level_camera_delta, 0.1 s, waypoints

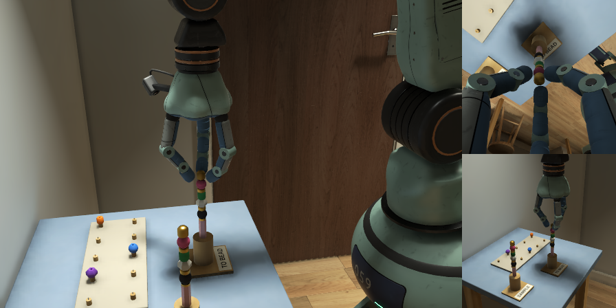R -46 270 600, -1 100 1, 90 0 43, 18, tips 0 -17 147, 14 7 147, -14 11 147. Camera 434, 0 38 93, 100 0 0

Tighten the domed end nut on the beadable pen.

R500500499500500500513t500494500i506504500m494501500
